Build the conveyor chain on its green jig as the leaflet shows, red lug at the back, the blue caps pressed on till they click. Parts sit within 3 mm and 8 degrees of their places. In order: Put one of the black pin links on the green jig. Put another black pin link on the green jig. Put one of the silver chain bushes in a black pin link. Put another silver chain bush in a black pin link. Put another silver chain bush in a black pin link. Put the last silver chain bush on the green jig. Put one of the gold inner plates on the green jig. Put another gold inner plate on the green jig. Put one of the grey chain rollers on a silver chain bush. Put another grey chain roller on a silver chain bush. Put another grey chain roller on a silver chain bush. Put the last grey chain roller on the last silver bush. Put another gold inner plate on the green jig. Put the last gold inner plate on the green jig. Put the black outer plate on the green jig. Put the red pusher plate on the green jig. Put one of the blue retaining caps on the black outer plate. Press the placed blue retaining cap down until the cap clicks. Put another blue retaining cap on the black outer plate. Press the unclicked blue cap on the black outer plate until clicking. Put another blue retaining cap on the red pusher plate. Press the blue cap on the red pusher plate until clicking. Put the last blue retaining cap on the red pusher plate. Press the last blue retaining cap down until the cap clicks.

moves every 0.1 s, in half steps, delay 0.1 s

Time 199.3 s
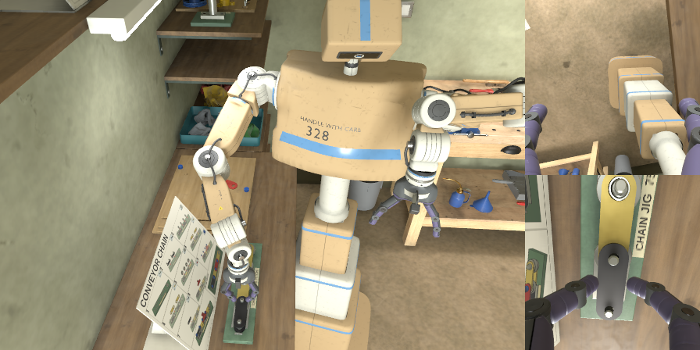C539 R483765439501600499600499501025t500479646i500520647e459671483 L587675423500600500404500529126t500575646i500426647e638600437

R483494608502480493500t500508497i500488496
R486498611503478495500t500502499i500496499
R487500607503478495500t500506498i500490497
R486500608502478493500t500497502i500505502
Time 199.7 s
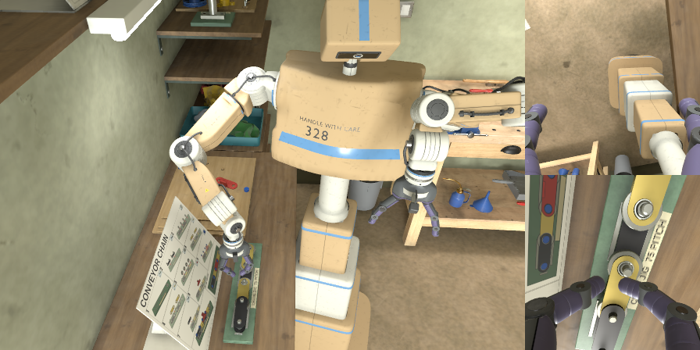C539 R480764462505600500598495517012t500484644i500513644e444673498 L586675423500600500404500529126t500575646i500426647e638600437

R486498611502478493500i500505502
R486498611503478495500
R486498605503478495500
R487498607505478493500
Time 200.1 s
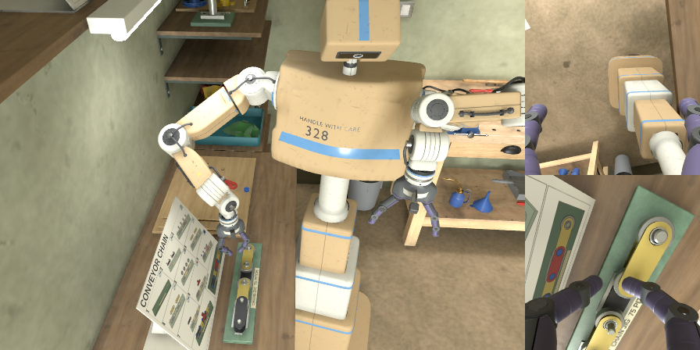C539 R476764486509600502594491533019t500482646i500517646e433672515 L586675423500600500404500529126t500575646i500426647e638600437

R487498607505478493500
R486498608503478495500
R486498605503478495500
R484498607503478495500
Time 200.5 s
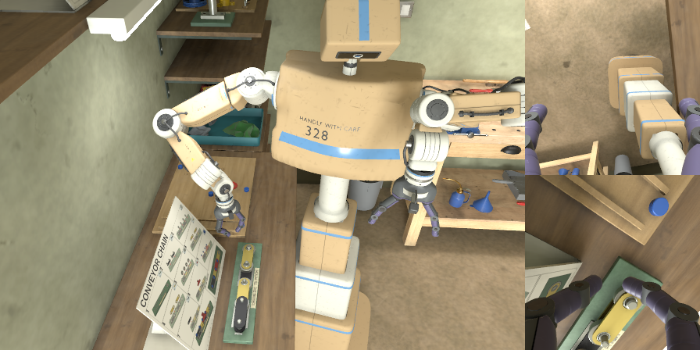C539 R473764506512599506588487546020t500482646i500518646e429668528 L586675423500600500404500529126t500575646i500426647e638600437

R484498607503478495500
R483498605503478495500
R482498604502478496500
R482498604502478496500
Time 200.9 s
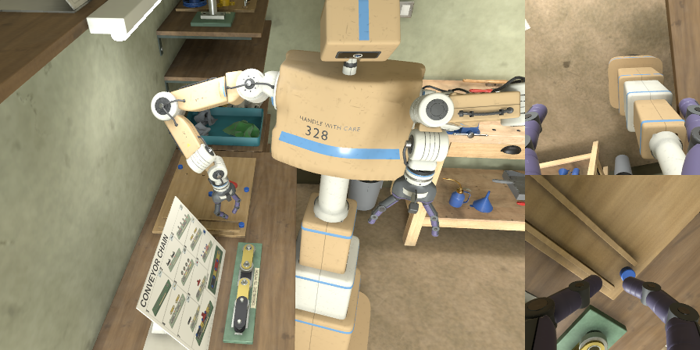C539 R469764532514598511577482561020t500482646i500518646e425658548 L586675423500600500404500529126t500575646i500426647e638600437

R480498605503478495500
R480496602503480495500
R479496603503480497500
R479498603503478497500
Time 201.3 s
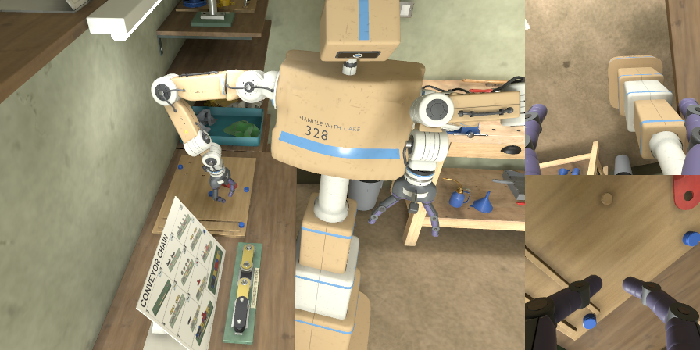C539 R464764554515598516566478572020t500482646i500518646e425649557 L586675423500600500404500529126t500575646i500426647e638600437

R479498606503478497500
R480498605505478496500
R482502601505478496500
R485508583503482497500
